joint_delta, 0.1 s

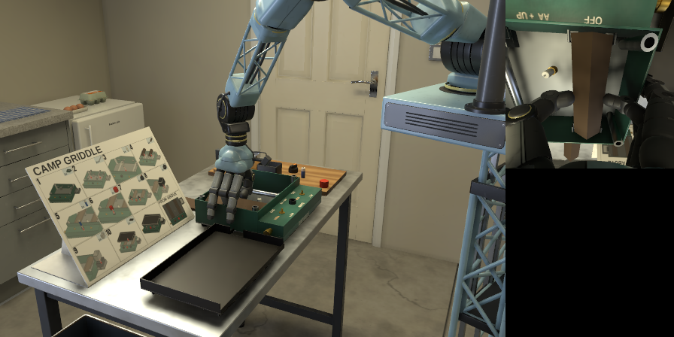R joints -75 65 -44 109 -107 -41 54, 514 401 67, -1 0 -100, -35 94 0, 46, tips 0 -37 160, 30 95 176, 0 32 161, -30 96 176. Torso joints 701. Base. Camera -452 1228 611, 70 -64 -33, -68 -74 -1

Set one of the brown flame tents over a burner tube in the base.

R499498499502499500501503t500498502i500503499m500503500r500503499
